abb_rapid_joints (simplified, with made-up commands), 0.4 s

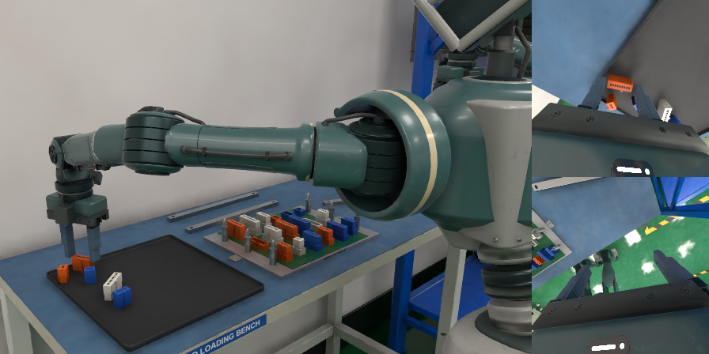R joints 120 74 -92 111 -72 112 -132, 363 -357 272, -1 0 -100, -12 -99 0, 110. L joints 95 54 -115 49 -73 76 -62, 534 528 45, 0 -1 -100, -81 -59 0, 51. Torso joints 335. Base. Camera -439 720 483, 81 -52 -29, -54 -84 1
T_ROB_R: MoveAbsJ [120.2,73.9,-92.1,111.0,-71.6,112.1,-132.3], v10, fine, tool0;
T_ROB_R: g_MoveTo 110.0;
T_ROB_L: MoveAbsJ [94.8,54.1,-115.0,48.7,-73.2,76.2,-62.0], v10, fine, tool0;
T_ROB_L: g_MoveTo 50.9;
Set_torso [335.2];
Set_base [0.0,0.0,0.0];

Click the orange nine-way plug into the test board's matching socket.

T_ROB_R: MoveAbsJ [120.2,73.8,-92.1,110.9,-71.6,112.1,-132.2], v10, fine, tool0;
T_ROB_L: MoveAbsJ [93.7,54.0,-114.8,48.6,-73.1,74.9,-61.7], v20, fine, tool0;
T_ROB_L: g_MoveTo 4.8;
